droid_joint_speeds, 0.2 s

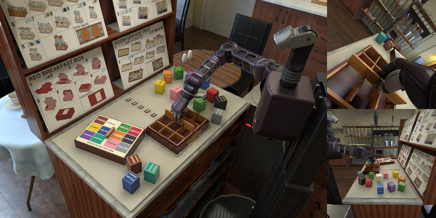R joints 83 52 -103 115 73 -36 1, 455 -83 91, 8 0 -100, 42 91 3, 0, tips 13 32 104, 20 45 105, 6 45 105, -9 35 47, -18 35 43. Torso joints 742. Base. Camera 277 918 994, 19 -74 -64, -96 -28 3

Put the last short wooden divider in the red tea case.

[0.15, -0.02, -0.17, -0.10, 0.34, 0.11, -0.19, 1.00, 0.000, 0.000, 0.000, 0.000, 0.000, 0.000, 0.000, 0.000, 0.000, 0.000, 0.000, 0.000, 0.000, 0.000, 0.000, -0.024, 0.000, 0.000, 0.00]
